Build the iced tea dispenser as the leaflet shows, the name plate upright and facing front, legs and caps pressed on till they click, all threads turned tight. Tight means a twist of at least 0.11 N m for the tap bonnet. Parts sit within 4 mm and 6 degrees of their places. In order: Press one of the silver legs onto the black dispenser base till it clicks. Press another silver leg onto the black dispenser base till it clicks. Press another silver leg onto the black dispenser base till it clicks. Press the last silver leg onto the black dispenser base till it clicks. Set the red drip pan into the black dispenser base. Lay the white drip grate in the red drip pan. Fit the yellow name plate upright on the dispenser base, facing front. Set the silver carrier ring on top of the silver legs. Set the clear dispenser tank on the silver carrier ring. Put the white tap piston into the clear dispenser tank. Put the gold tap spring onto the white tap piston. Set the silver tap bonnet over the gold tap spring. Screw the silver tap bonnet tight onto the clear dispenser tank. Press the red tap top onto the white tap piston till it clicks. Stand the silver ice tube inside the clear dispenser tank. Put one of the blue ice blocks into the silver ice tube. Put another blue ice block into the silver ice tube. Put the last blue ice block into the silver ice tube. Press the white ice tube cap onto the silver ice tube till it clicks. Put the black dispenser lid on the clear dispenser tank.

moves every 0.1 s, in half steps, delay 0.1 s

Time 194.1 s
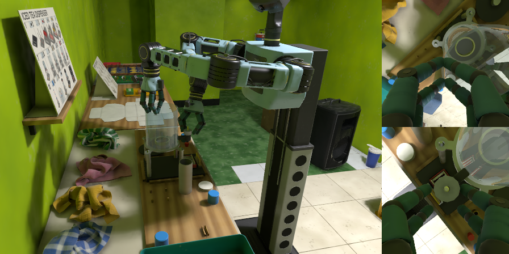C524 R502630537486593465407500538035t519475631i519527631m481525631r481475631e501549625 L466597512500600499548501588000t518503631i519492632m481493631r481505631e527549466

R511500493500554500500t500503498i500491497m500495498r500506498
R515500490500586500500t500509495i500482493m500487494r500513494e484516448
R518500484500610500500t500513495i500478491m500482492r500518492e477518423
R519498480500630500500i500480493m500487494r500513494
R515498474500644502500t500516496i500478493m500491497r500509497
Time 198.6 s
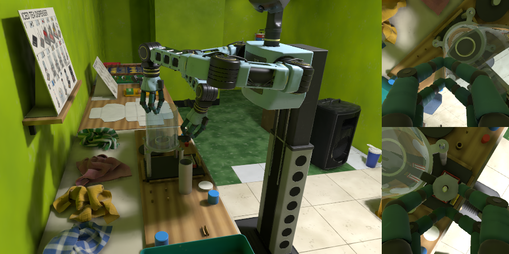C524 R504630528475593528575500567029t518478630i519523631m481506626r481494626e500564585 L466597511500600500548500588000t519504631i519492632m481495630r481504630e527549466

Rt500511497i500482494m500496498r500504498 Lt500494497i500512494m500508496r500492496
Rt500504499i500494498m500498499r500501499 Li500512494m500508496
R504500502500492500500t500499500i500501500m500501500r500499500
R505500507500470500500t500497500i500503500m500503500r500497500 Lt500494498i500511495m500507497r500493497
R509498511500442500500t500496500i500505500m500505501r500496501 Lt500493497i500512494m500508496r500491496
R510498517500412500500t500491500i500509500m500517503r500483503 Li500513494m500510496r500490496
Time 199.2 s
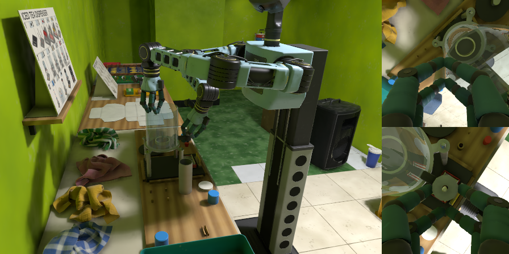C524 R504630528473593526569500572034t518475631i519525631m481508626r481492626e500563586 L466597511500600500548500588000t519504631i519493631m481494630r481505630e527549466

R511498522500390500500i500505500m500518504r500482504 Li500512495m500507497r500492497
R509500527500370500500t500498500i500502500m500516503r500484503 Li500513494m500509496r500491496
R505500529500356500500m500510502r500490502 Lt500492497i500514494m500511495r500489495
R500500530500348500500 Lt500494498i500511496m500506497r500493497
R494498530500344500500m500503501r500497501 Lt500494497i500512495m500508496r500492496
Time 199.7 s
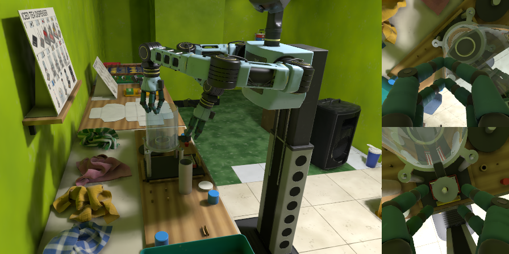C524 R505630532463593498495500600046t518469631i519531631m481528630r481472630e497557598 L466597511500600500548500588000t519504631i519493632m481495630r481504631e527549466

R491498527500350500500e519462627 Lt500495497i500510495m500507497r500493496
R487498523500362500500r500499500e523460612 Lt500493498r500494497
R486496516498378500500m500501500r500499500
R485496510498396500500t501506500i500494500m500494500r500506500
R487498504498428500500t501512500i500488500m500488500r500512500 Lt500495498m500507497
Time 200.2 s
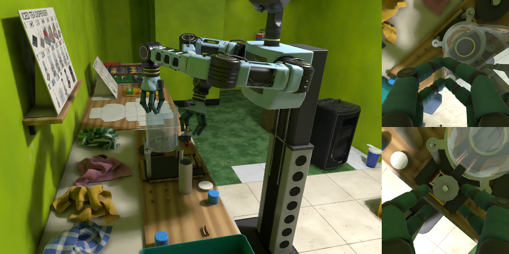C524 R503630536480593469415500553045t518470631i519530631m481530631r481470631e500550621 L466597512500600499548501588000t519503631i519492632m481494631r481505631e527549466

R494498501498466502500t500512500i500488500m500488500r500512500 Lt500496497
R502500498500514502500t500505500i500495500m500495500r500504500 Lt500495497i500512495m500508496r500491496
R511500493500554500500t500504498i500492497m500495498r500505498 Lt500492496i500516493m500512494r500488494
R515500490500586500500t500510496i500483494m500488495r500512495 Lt500494498i500511496m500507497r500492497
R518500484500610500500t500514494i500478491m500483492r500517492e480524421
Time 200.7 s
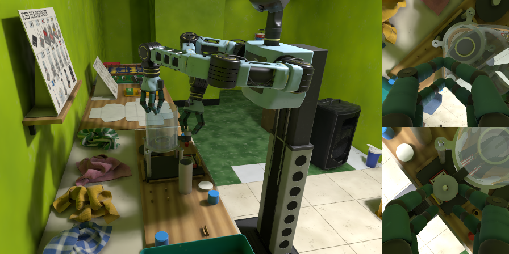C524 R503630536482593467412500548031t519477631i519524631m481518630r481482630e501549624 L466597512500600499548501588000t519503631i519492632m481494630r481505631e527548466

R519498480500630500500e479526395 Li500511495r500492496
R515498474500644502500t500517495i500476491m500490496r500510496
R512498469500654502500
R506498468500656502500m500494498
R502498470500650502500
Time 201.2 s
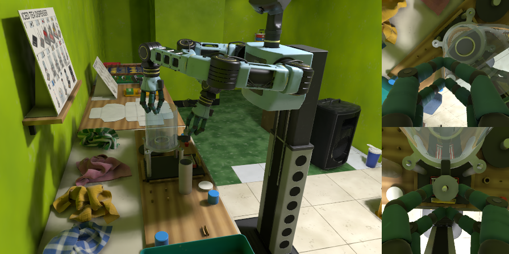C524 R505630533464593495484500599029t518478631i519523631m481506626r481494626e497555605 L466597512500600499548501588000t518502631i519493632m481494631r481506631e527549466

R499498474500638502500
R495498477500624502500
R494498483500606502500
R497498490500572502500
Lt500496497r500494497
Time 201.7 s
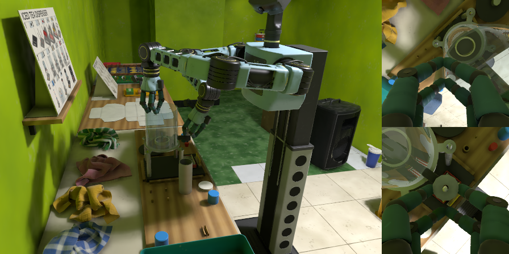C524 R504630529472593525567499575029t518478631i519523631m481506626r481494626e499563587 L466597511500600500548501588000t518503631i519492632m481494630r481505630e527549466

Lt500495497m500508496r500492496
Lt500492497i500513494m500509496r500491496
Lt500493497i500513494m500509496r500491496
R502498502500500500500 Li500515493m500510495r500490495
Lt500492496i500516492m500512494r500488494
Lt500494498i500511496m500507497r500493497
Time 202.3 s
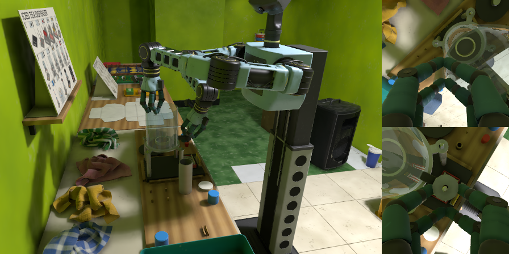C524 R504630528475593528574500567029t518478631i519523631m481506626r481494626e500564585 L466597511500600500548500588000t518503631i519492632m481494631r481505630e527549466

Rt500512496i500481494m500495498r500505498 Li500512495m500507497r500493497
Rt500504499i500494498m500498499r500502499 L502506500t500494497i500513494m500509496r500491496
R504500502500492500500t500499500i500501500m500501500r500499500 L502508500t500493497i500512494m500508496r500492496
R505500505500470500500t500497500i500503500m500503500r500497500 L502510500t500495498i500512495r500493497
R509500509500442500500t500496500i500505500m500505500r500495500 Lt500494498i500511495m500507497r500494497
R510498515500412500500t500491500i500510500m500517503r500483503
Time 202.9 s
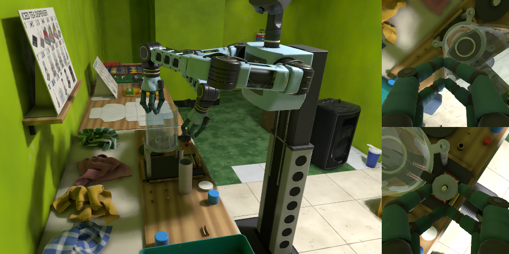C524 R504630529473593526569500573034t518475631i519525631m481508626r481492626e499564586 L466597512500600500548501588000t518503631i519493632m481495630r481504630e527549466

R509498521500390500500i500506500m500518504r500482504
R507500525500370500500t500498500i500502500m500516504r500484504
R505500529500356500500m500510502r500490502 Lr500493497
R500500530500348500500
R494498530500346500500r500497501
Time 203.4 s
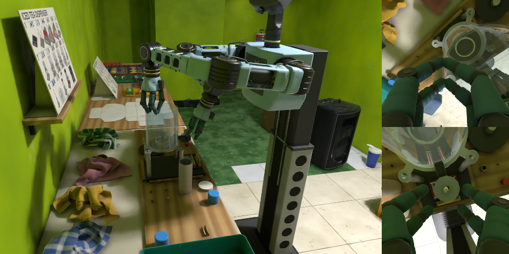C524 R505630532462593502505500600046t518469631i519531631m481527630r481473630e497558598 L466597512499600500548501588000t518503631i519492632m481495630r481505630e527550466

R489498527500352500500e518462629
R485498522500362500500e524464614
R484498516500376500500
R485498510498394500500t500506500i500494500m500495501r500506500
R487498504498428500500t500512500i500488500m500489501r500512500
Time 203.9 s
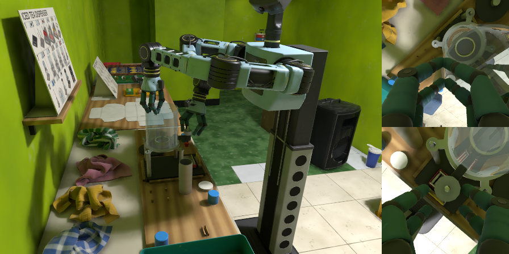C524 R503630536480593469415500553045t518470631i519531631m481530631r481470631e500551621 L466597512499600500548501588000t518502630i519493632m481494631r481505630e527550466

R494498501498464500500t500512500i500488500m500488500r500512500
R500498498500498500500t500501499i500497499m500498499r500502499
R504498497500520500500t500505497i500487495m500491496r500509496
R509500495500536500500t500514494i500475490m500481491r500519491
R511500495500546500500t500519492i500469486m500474487r500526487
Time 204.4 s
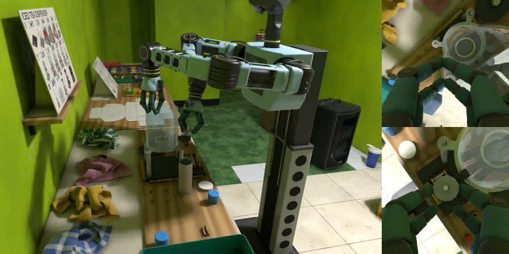C524 R502630537486593465408500539030t518478630i519524631m481517629r481483629e502550626 L466597512499600500548501588000t518502630i519493632m481494631r481505631e527550466

R511498495500548502500m500481491r500519491
R511498495500544502500t500521492i500467485m500487493r500514493
R507498495500532500500m500487494r500513494e493500477
R504498497500518500500
Rr500513493
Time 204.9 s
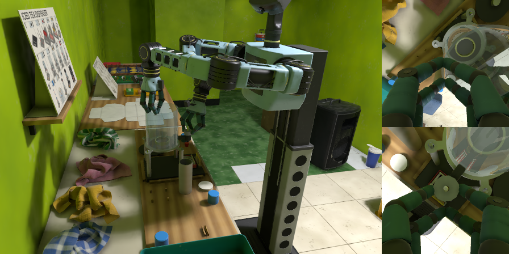C524 R504630536477593471422500563028t518479630i519524631m481506625r481495625e500552621 L466597512499600500548501588000t518502630i519492632m481494631r481505631e527549466

hold
hold
hold
R504498499500512500500
R506498497500526500500
R509498493500540500500
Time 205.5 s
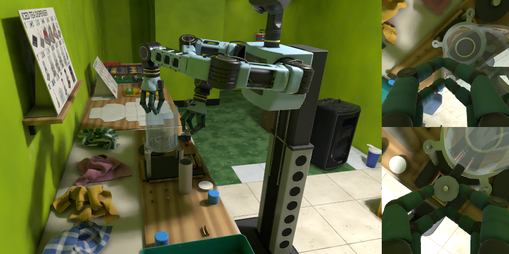C524 R504630536476593472424500565028t518479630i519524631m481506625r481495625e500551620 L466597512499600500548501588000t518502631i519492632m481494631r481505631e527549466

R509500491500548500500
R509498491500550500500
R507498493500546500500
R505498495500532500500 L502508498
hold
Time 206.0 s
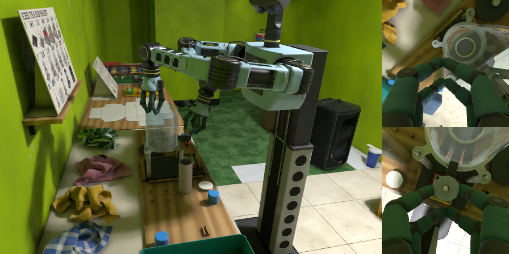C524 R505630534468593481449500586028t518479630i519524631m481506626r481495625e498554613 L466597512499600500548501588000t518502630i519493632m481494631r481505631e527549466

hold
hold
hold
R504498499500514502500
R505498495500526502500
R505498493500540500500
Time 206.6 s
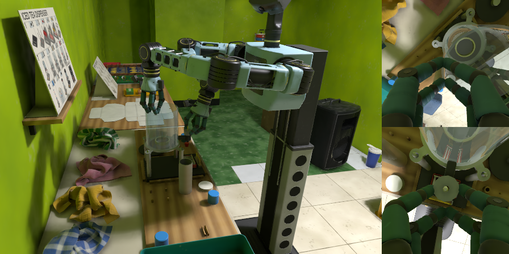C524 R505630534467593483453500588028t518479630i519524631m481506626r481495625e498554611 L466597512499600500548501588000t518502630i519493632m481494631r481505631e527549466

R505498491500550500500
R505498491500550500500
R505498491500546500500
R505498495498532500500
hold
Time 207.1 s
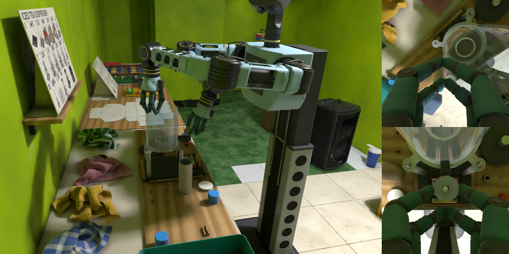C524 R505630533463593494482500598028t518479630i519524631m481506626r481495625e497557603 L466597512499600500548501588000t518503631i519492632m481494630r481505630e527549466

R502498500500508502500
hold
hold
hold
R502498500500514500500e501498488
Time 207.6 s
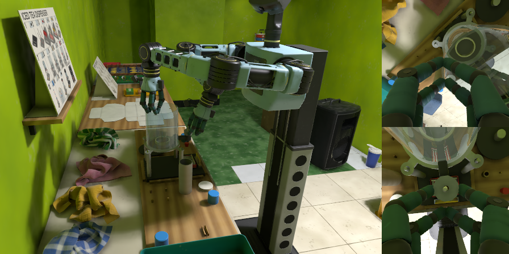C524 R506630532463593496489500599028t518479630i519524631m481506626r481495625e497557601 L466597512499600500548501588000t518503631i519492632m481494631r481505631e527549466

R502498496500528500500t501520493
R503498494500542500500
R501498490500550500500i499466485
R499498490500552500500
R499500492500546500500
